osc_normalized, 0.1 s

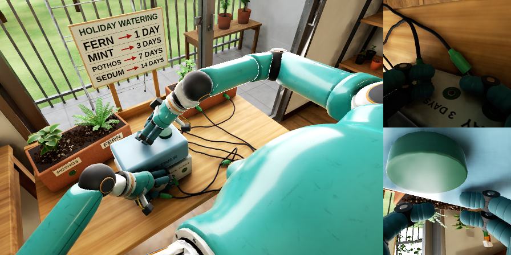R 464 104 170, 45 53 -72, -75 66 2, 26, tips 0 -22 129, 12 21 131, -12 21 130. L 337 124 40, 6 -58 -81, 11 81 -58, 26, tips 0 22 129, 12 -21 130, -12 -21 131. Base. Camera 6 221 616, 61 -38 -70, -55 -83 -2

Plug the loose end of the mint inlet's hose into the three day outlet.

[0.000, 0.000, 0.000, 0.000, 0.000, 0.000, 0.54, 0.000, 0.000, 0.000, 0.000, 0.000, 0.000, 0.000, 0.000, 0.000, -0.008, 0.001, 0.001, 0.000, 0.000, 0.000, 0.60, 0.000, 0.000, 0.000, 0.000, 0.000, 0.000, 0.000, 0.000, 0.000, 0.000, 0.000, 0.000]
